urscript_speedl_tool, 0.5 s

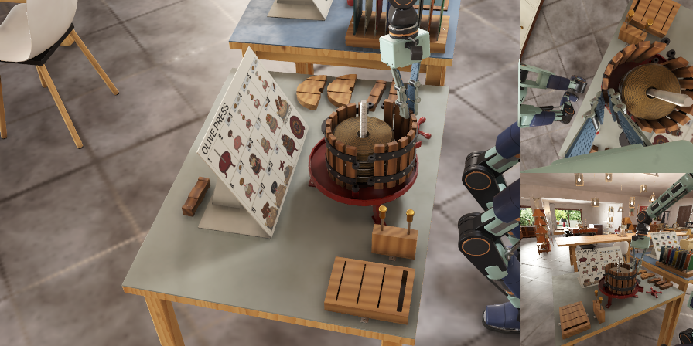R 254 1034 1262, 7 97 -23, -91 -3 -42, 11. Base. Camera 1274, -6 69 72, 100 9 0

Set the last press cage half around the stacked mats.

speedl(in_tool([-0.031, 0.024, 0.027, 0.00, 0.00, 0.00]), a=5)
rq_move(255)
set_base([0.000, 0.000, 0.000])
